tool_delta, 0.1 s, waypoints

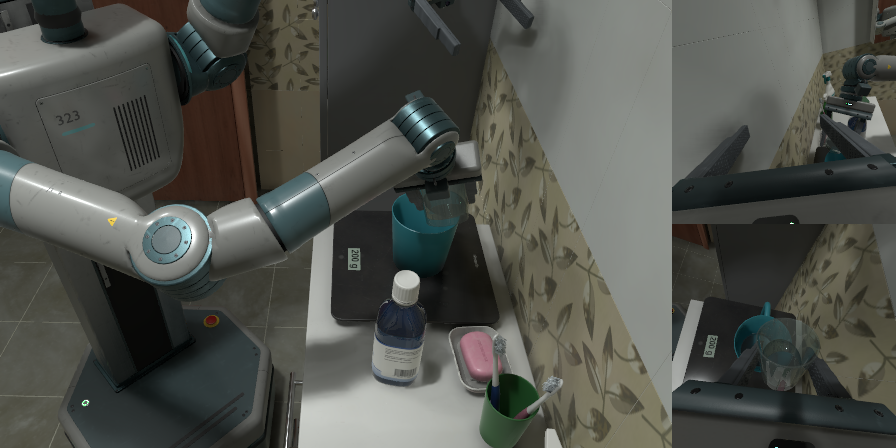R 191 586 734, 29 81 50, 96 -28 -11, 75. L 254 355 879, 43 31 -85, -90 17 -40, 128. Camera 786, 1 66 75, 100 -1 0

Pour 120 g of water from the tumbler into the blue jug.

R500499500500499500486 L500500500500500500500
